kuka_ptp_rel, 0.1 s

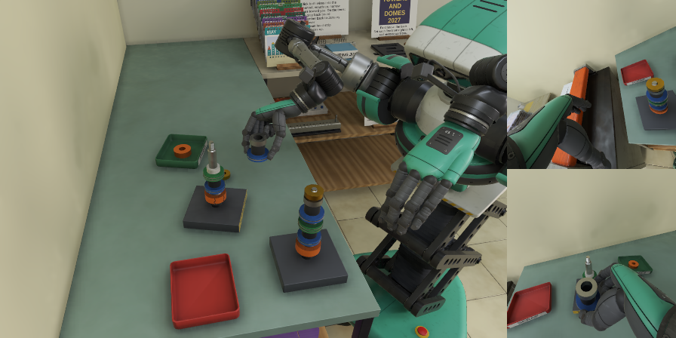R joints 144 56 -108 125 -116 89 -39, 558 -191 198, 56 28 -78, 46 -89 1, 28, tips 15 17 124, 15 74 125, 6 45 63, -10 43 55, -22 41 51. L joints 106 39 -44 102 66 -115 47, 530 172 281, 0 0 -100, -100 0 0, 96, tips 15 12 123, 21 -106 124, 4 -106 125, -13 -107 122, -28 -104 102. Torso joints 154. Base. Camera 1006 396 691, -48 -65 -59, -80 60 -1

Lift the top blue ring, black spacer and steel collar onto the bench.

R: PTP_REL {A1 -1.40, A2 -1.41, A3 -1.18, A4 1.30, A5 -1.26, A6 0.92, A7 4.31}
R: GRIP(12.9)
